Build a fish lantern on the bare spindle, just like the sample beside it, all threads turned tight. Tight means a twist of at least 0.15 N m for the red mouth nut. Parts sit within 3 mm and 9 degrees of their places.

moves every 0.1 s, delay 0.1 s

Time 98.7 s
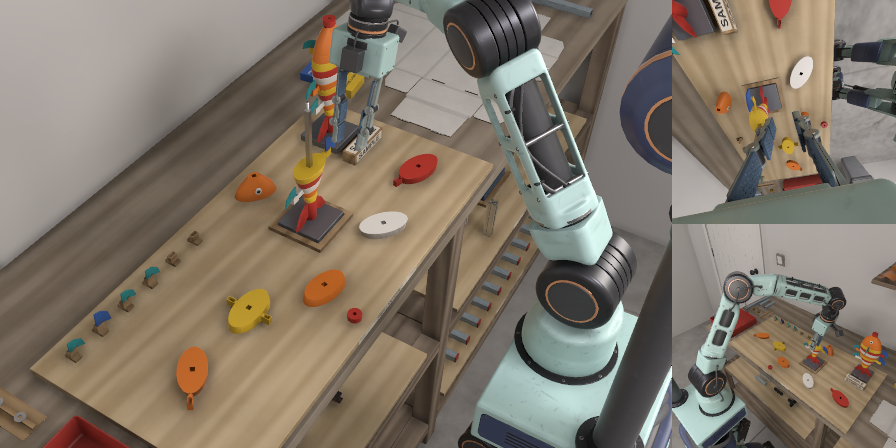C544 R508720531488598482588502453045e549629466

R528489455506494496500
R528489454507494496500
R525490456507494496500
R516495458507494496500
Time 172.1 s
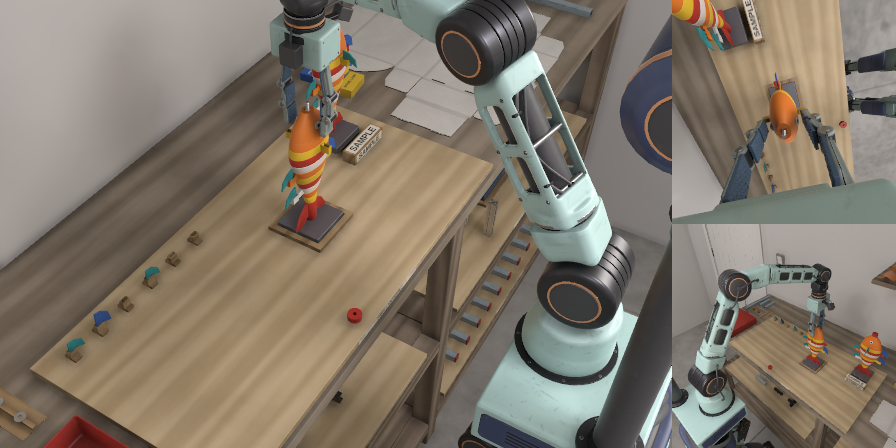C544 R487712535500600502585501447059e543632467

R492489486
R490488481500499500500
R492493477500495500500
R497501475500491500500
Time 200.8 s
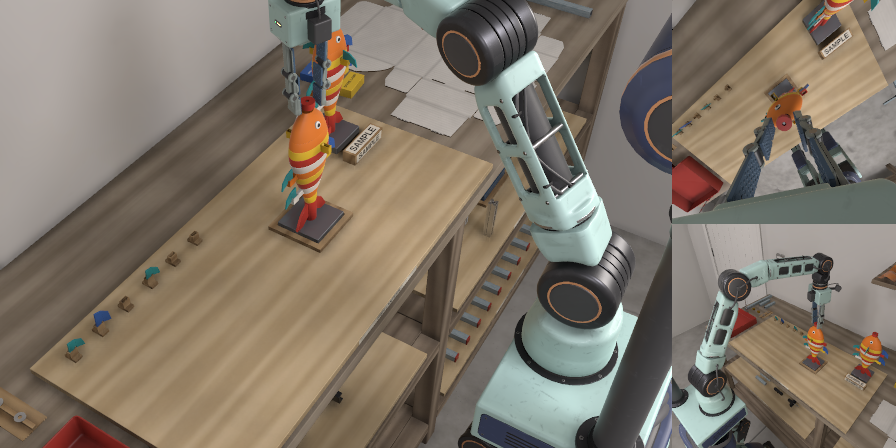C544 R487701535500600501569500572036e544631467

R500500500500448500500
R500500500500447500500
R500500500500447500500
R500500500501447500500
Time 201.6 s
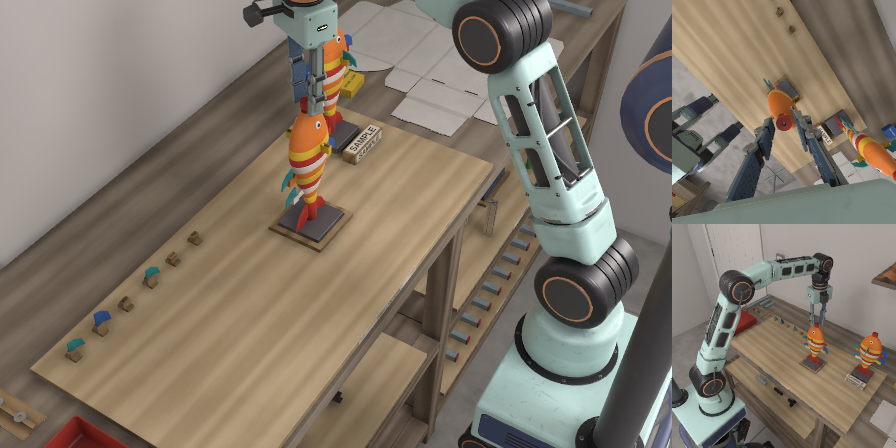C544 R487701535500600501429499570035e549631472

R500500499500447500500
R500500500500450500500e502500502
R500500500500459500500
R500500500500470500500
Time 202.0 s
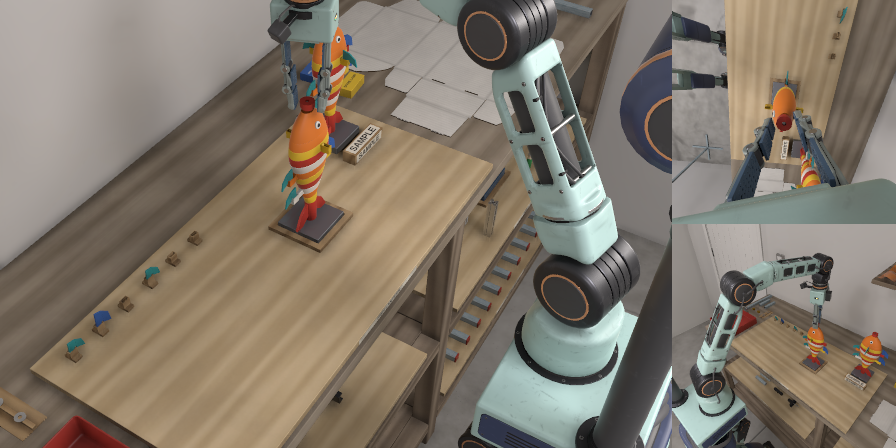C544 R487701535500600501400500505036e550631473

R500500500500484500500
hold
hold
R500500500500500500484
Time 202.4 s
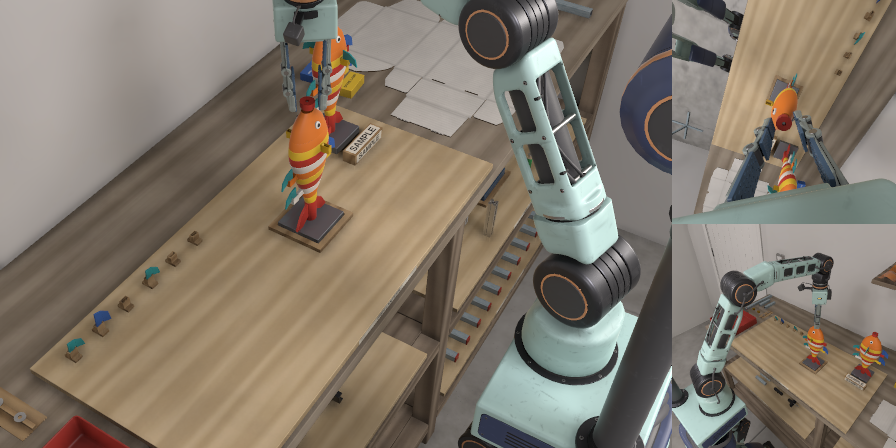C544 R487701535500600501400500491035e551631473

hold
hold
hold
hold
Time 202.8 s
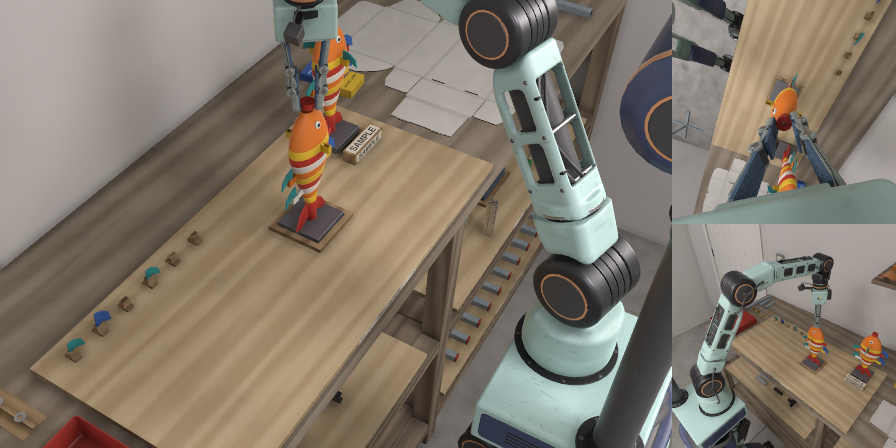C544 R487701535500600501400500490024e551631473

hold
R500500500500500500495
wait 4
R500500500500511500500
R500500500500524500500
R500500500500537500500
R500500500500547500500
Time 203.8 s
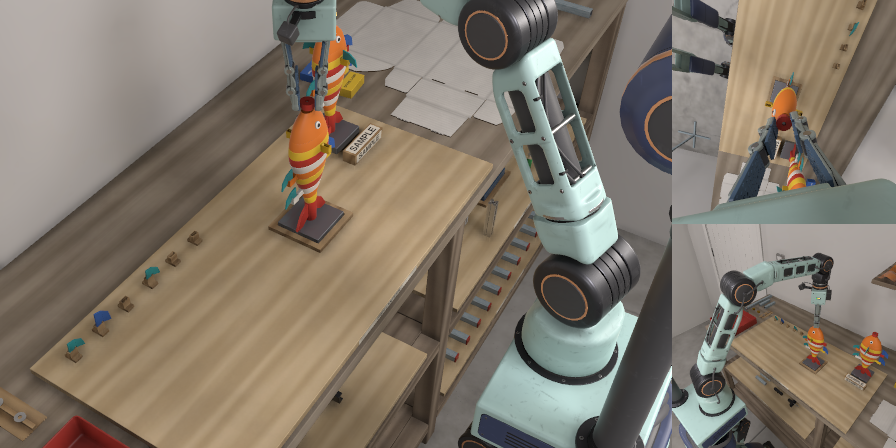C544 R487701535500600501400500507024e550631473

R500500500500551500500
R500500500500553500500
R500500500500553500500
R500500500500552500500
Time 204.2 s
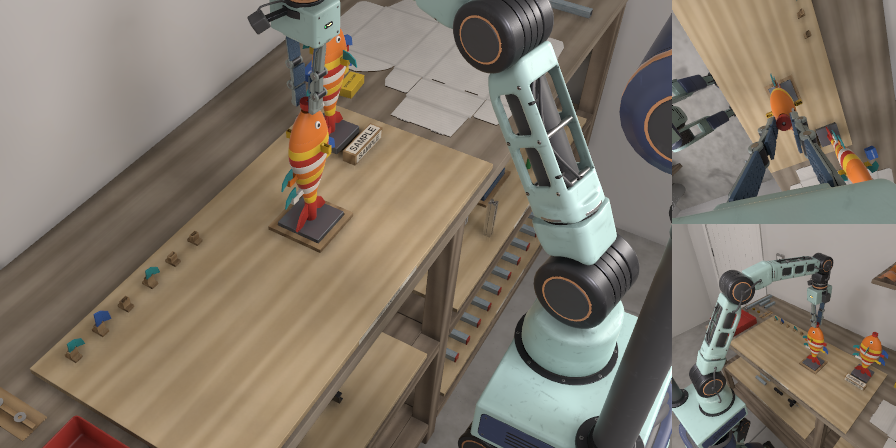C544 R487701535500600501438499579024e548631471

R500500500500553500500
R500500500500553500500
R500500500500552500500
R500500500499552500500
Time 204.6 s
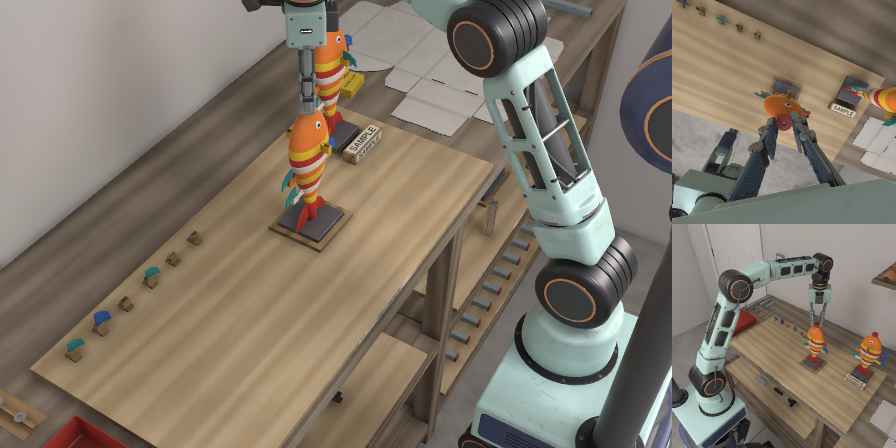C544 R487701535500600501511499599024e546631469

R500500500499553500500
R500500500500553500500
R500500500500553500500
R500500500500552500500e493501492
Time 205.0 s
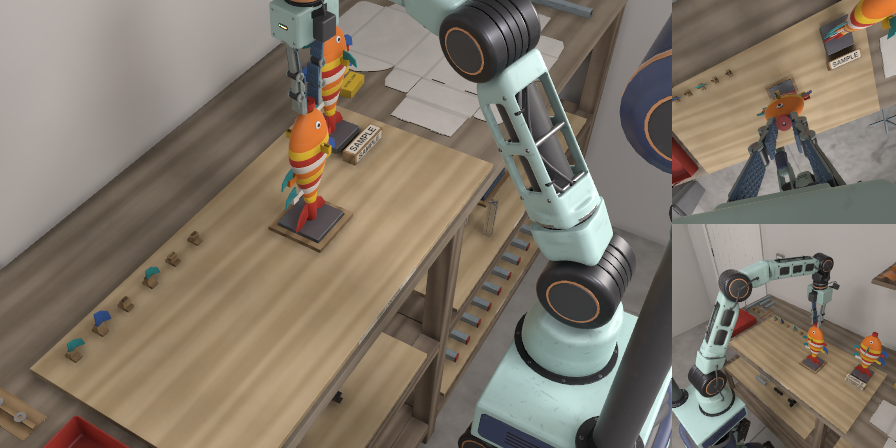C544 R487701535500600501573500569024e544631467

R500500500500553500500
R500500500500552500500
R500500500500552500500
R500500500500553500500
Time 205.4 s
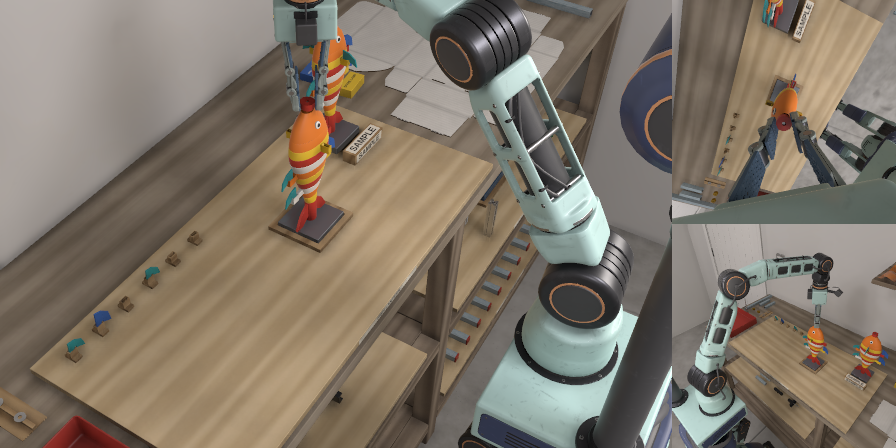C544 R487701535500600501599500488024e540632464

R500501500500552500500
R500501500500553500500
R500501500500553500500
R500501500500552500500
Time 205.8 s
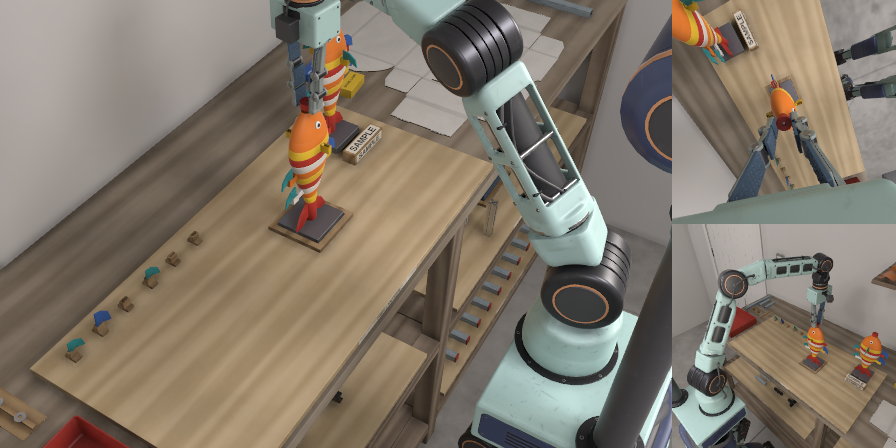C544 R487701535500600501562501422024e538633462

R500501500500553500500e490505493
R500501500499552500500
R500501500499553500500
R500501500500551500500
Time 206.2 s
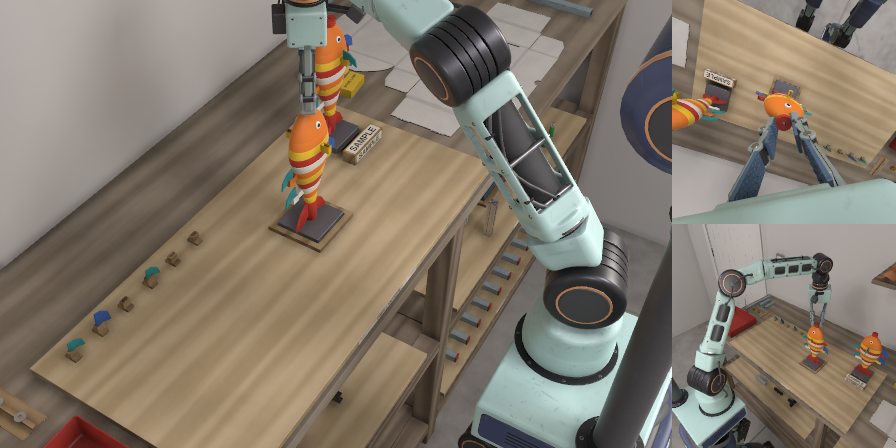C544 R487701535499600501488501401024e534635460

R500500500500542500500
R500500501500530500512
R500500501500517500500
R500500500
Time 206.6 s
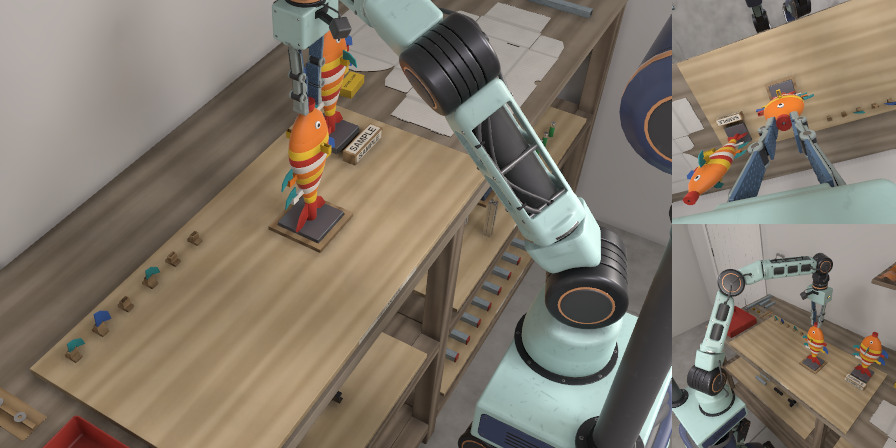C544 R487701535499600501438500422031e531636458

hold
hold
hold
R500500500500489500500
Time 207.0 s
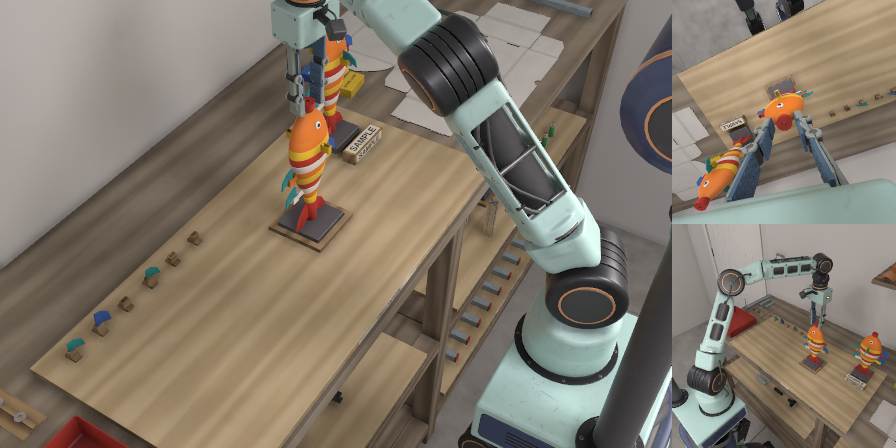C544 R487701535499600501436500423036e531636458

R500500500500476500500
R500500500500463500500
R500500500500453500500
R500500500501448500500
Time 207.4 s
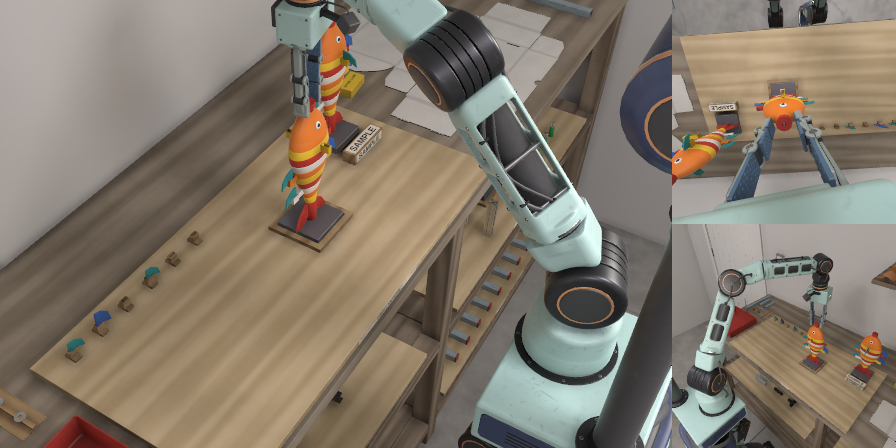C544 R487702535499600501482500402036e534635460

R500500501501447500500
R500500500500448500500
R500500500500448500500
R500500500500447500500
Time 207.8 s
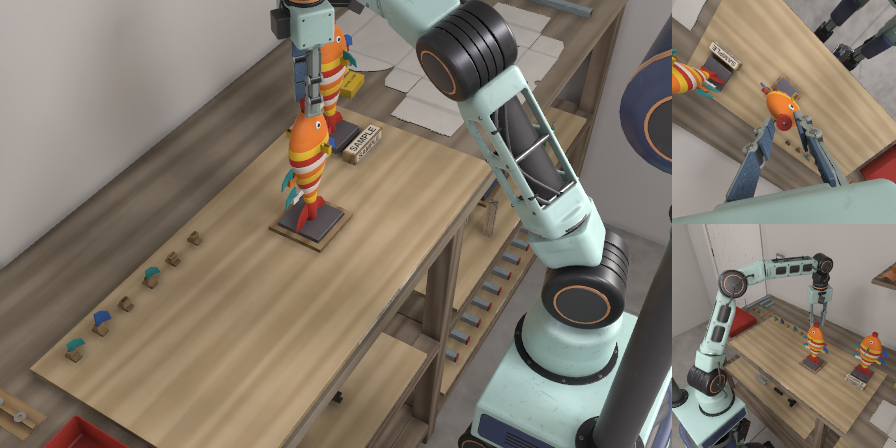C544 R487702535499600501558501418036e538633463

R500500500500449500500e504498503
R500500500500448500500
R500500499500447500500
R500500500501447500500
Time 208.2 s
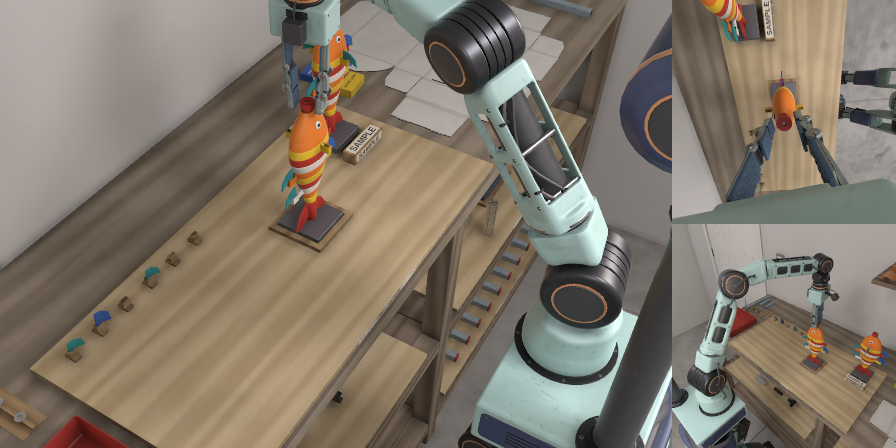C544 R487702535500600501598500482036e540632464

R500500500501447500500
R500500500500447500500
R500499500500447500500
R500499500500448500500
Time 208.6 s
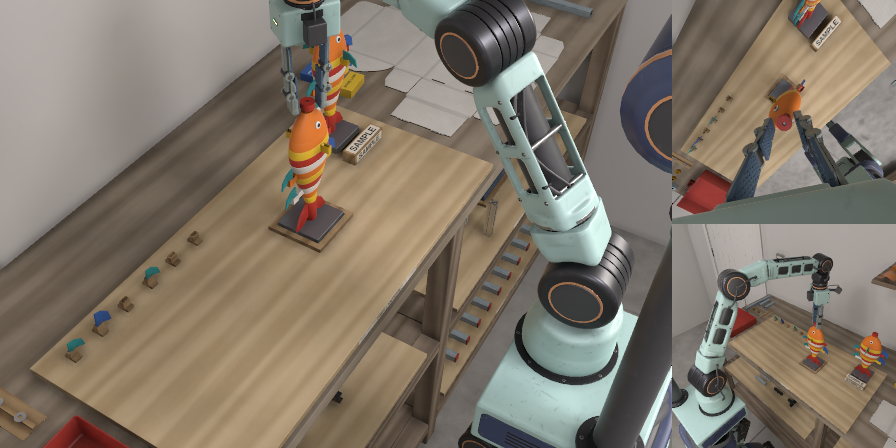C544 R487702535499600501582500557036e543631466

R500500500500447500500
R500501500500448500500
R500500500500447500500
R500500500500448500500
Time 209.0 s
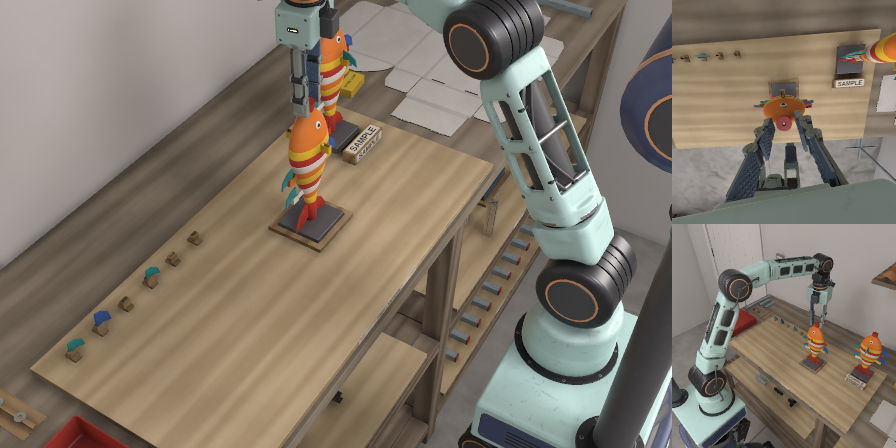C544 R487702535499600501518499598036e546631469

R500500500501448500500
R500500500501448500500
R500500500500447500500
R500500500500447500500
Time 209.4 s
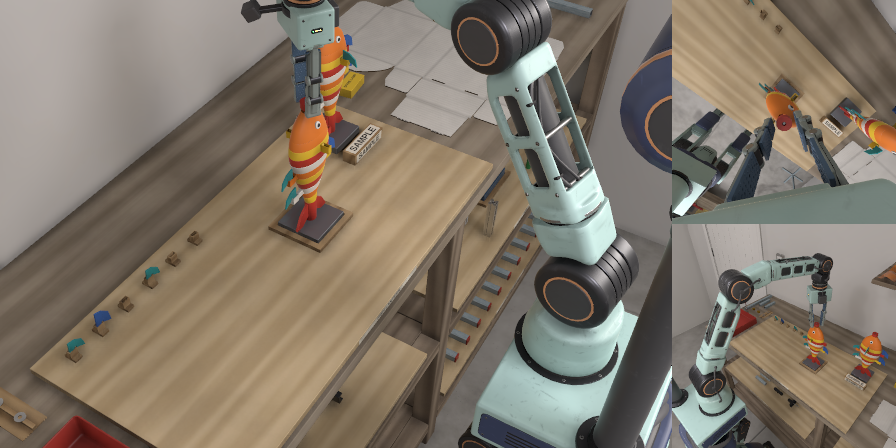C544 R487701535499600501443499582036e548631471

R500500500500447500500
R500499500500447500500
R500500500500449500500
R500500500500458500500
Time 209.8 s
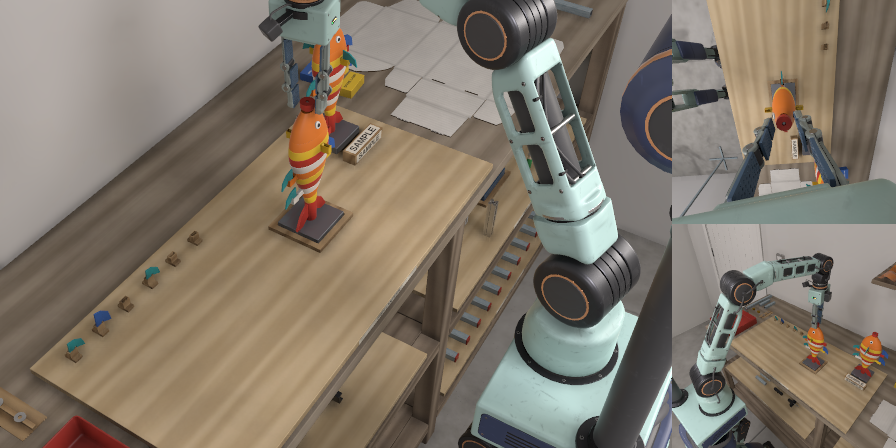C544 R487701535499600501402499519036e551631473

R500500500501470500500e501500499
R500500500501484500500
R500500499500495500500
hold
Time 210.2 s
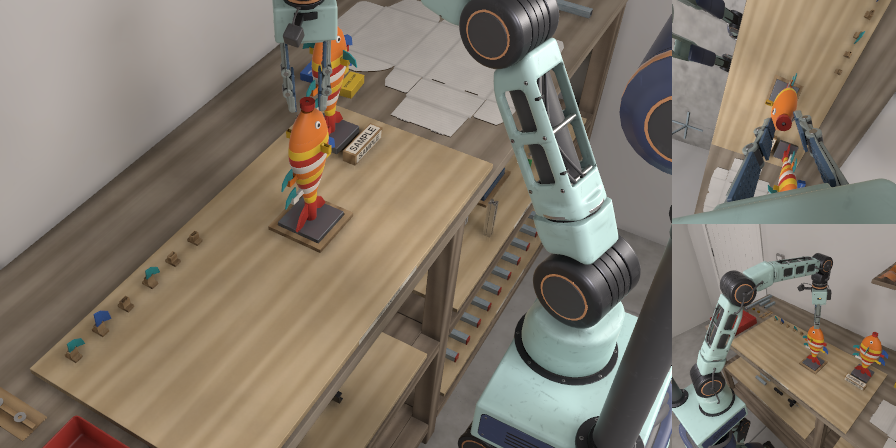C544 R487701535500600501400500490036e551631473

R500500500500501500483
hold
R500500500500500500500
hold
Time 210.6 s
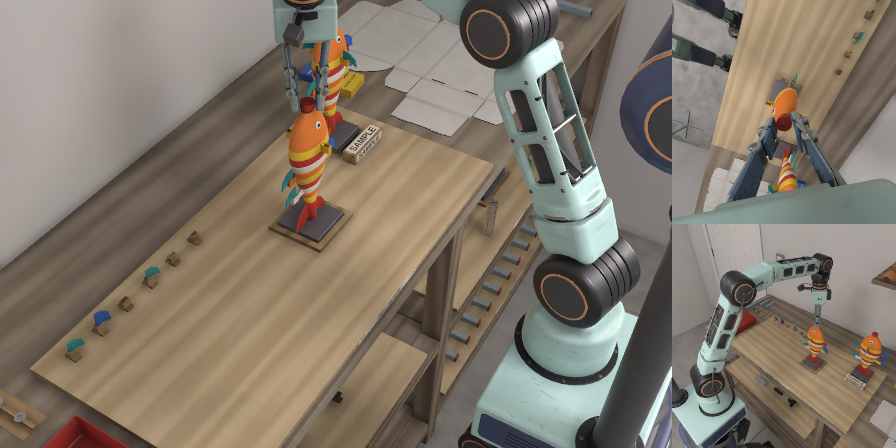C544 R487701535500600501400500491025e551631473

hold
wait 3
R500500500500511500500
R500500500500525500500
R500500500500539500500
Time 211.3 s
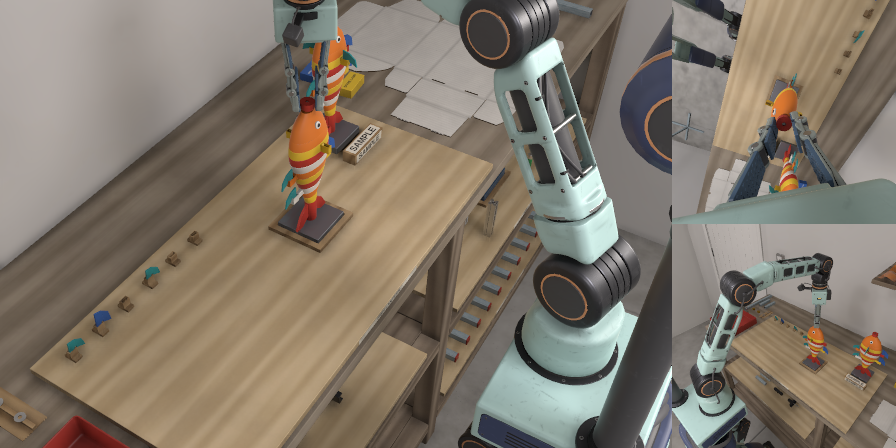C544 R487701535500600501400500502024e550631473

R500500501500549500500
R500500501500554500500
R500500500500555500500
R500500500500555501500
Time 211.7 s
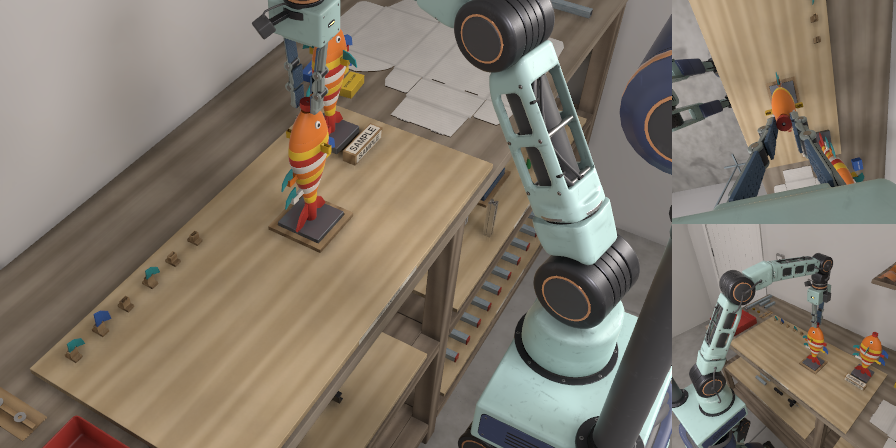C544 R487702535500600501427499568024e548631471

R500500500500554501500
R500500500499555500500
R500500500499556500500
R501500500500554500500
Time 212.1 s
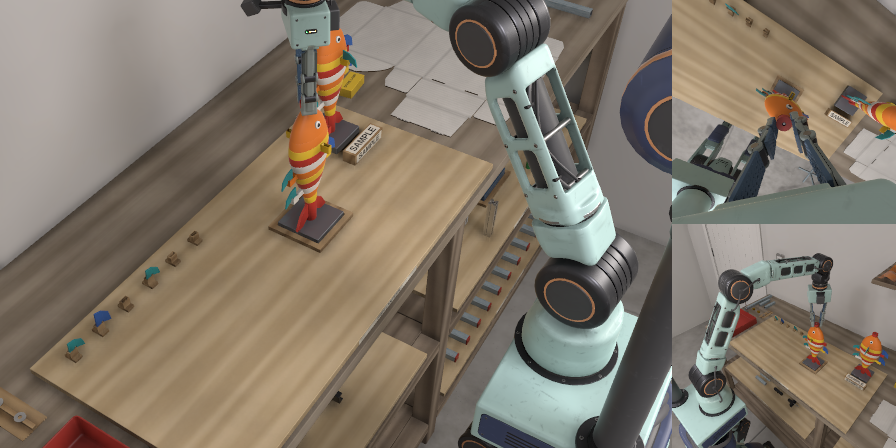C544 R487702535499600501499499600024e546631469

R501500500500555500500
R500500500499556500500
R500500500499555500500
R500500500499555500500e491502493
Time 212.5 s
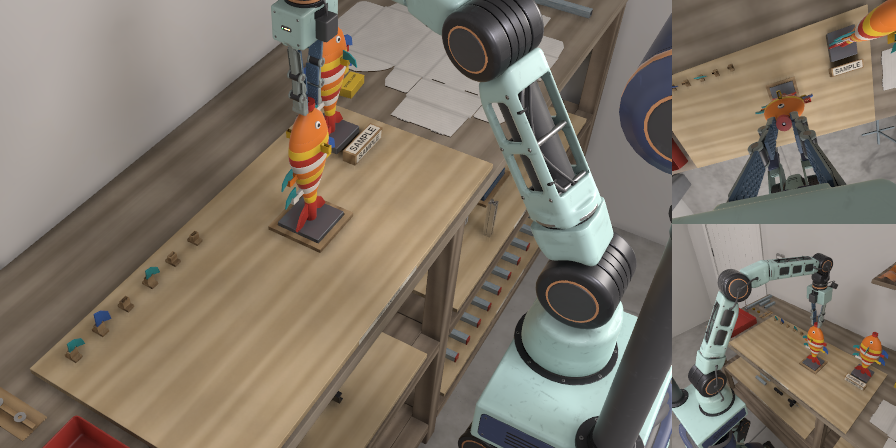C544 R487702535499600501572500569024e544631467

R500500500500556500500
R500500499500555500500
R500500499500554500500
R500500500499555500500
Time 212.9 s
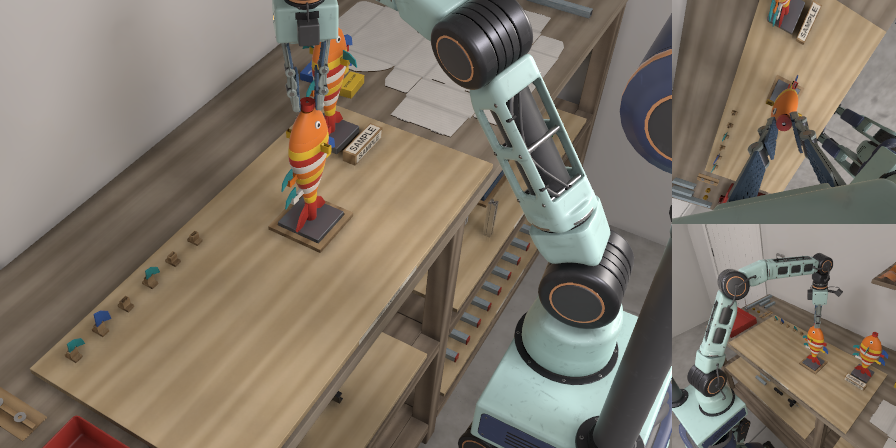C544 R487702535499600501600501494024e541632464

R500500500499555500500
R500500500500555500500
R500500500500554500500
R499500500500555500500
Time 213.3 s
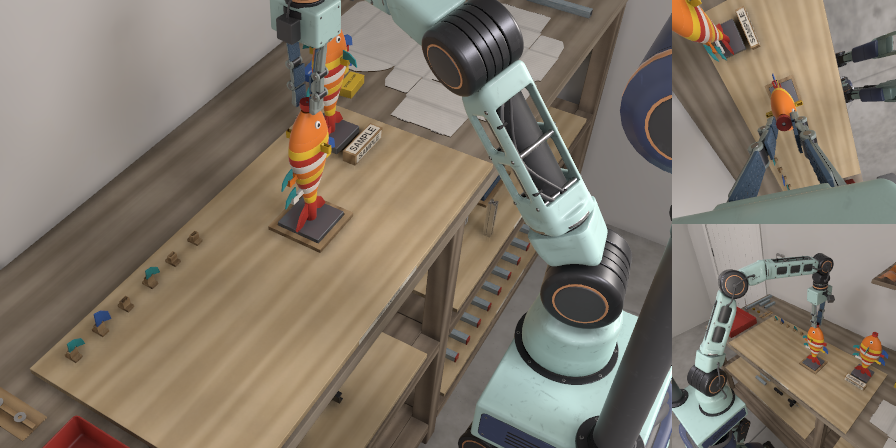C544 R487702535500600501564501423024e538633462

R500500500500556500500
R500501500500556500504
R500501500500554500500e489506493
R500500500500543500505
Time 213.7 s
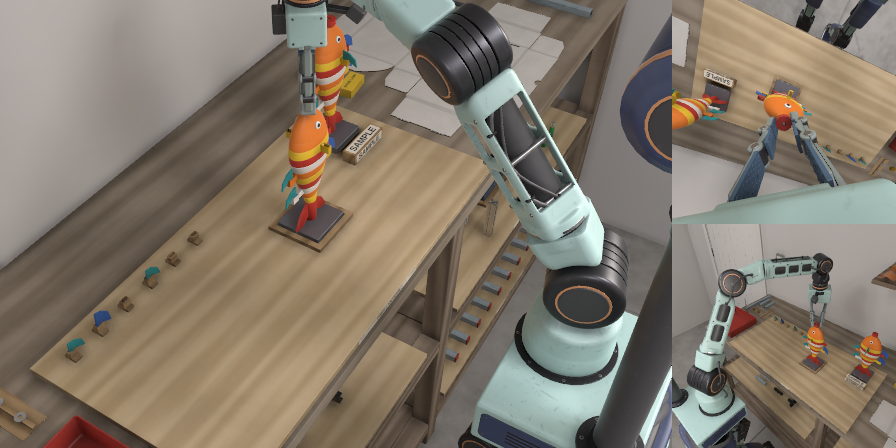C544 R487702535499600501488501401024e534635460

R500500500500533500500
R500500500500518500504
hold
R500500500500501500500
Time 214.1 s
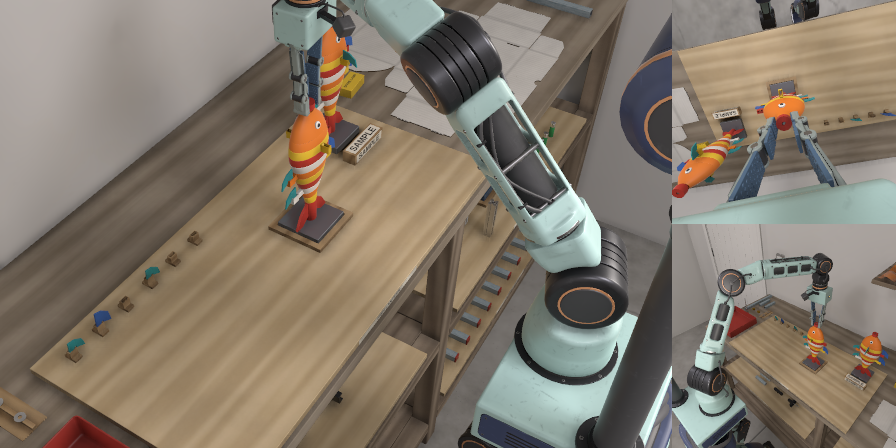C544 R487702535499600501451501413025e532636458

hold
hold
hold
R500500500500507500500
R500500500500514500500
